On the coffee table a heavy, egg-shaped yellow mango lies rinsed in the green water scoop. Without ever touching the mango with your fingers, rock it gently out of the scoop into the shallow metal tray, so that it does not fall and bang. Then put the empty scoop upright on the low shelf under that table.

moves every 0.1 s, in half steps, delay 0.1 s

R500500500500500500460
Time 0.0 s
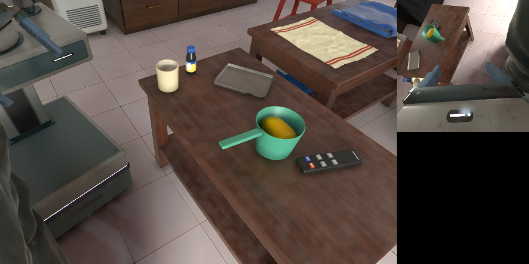C546 R434569348565576489455526414110e373457406

R506504504500498500500
R513508513497496499500
R525516526497490497500
R538526538497484497500
R555536545494480496500
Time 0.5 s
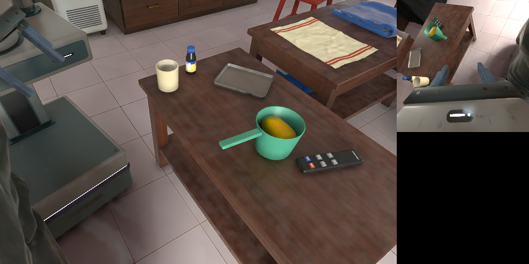C546 R441574354567574493464524410070e376458403

R567540552492478494500
R574544552492476494500
R578544546494474494500
R584544538494474494500
R586544533492476494500
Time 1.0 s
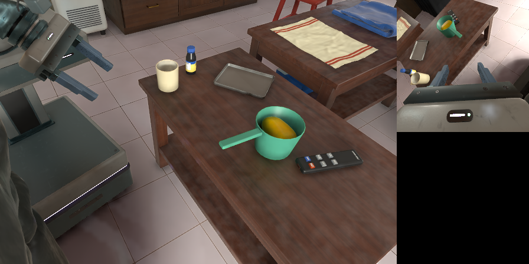C546 R463586366571570504487519403070e390464388

R587542529492476494500
R587540522492476494500
R590540517494476494500
R591542515494476494500
R592540510494476494500
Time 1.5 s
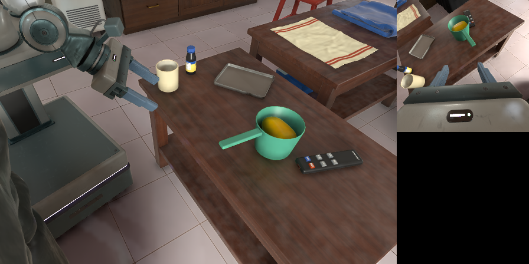C546 R485596370572568515508513401070e410477377

R591538508492478494500
R592538504492478494500
R592538500494478494500
R591536496494480496500
R590536494494480496500
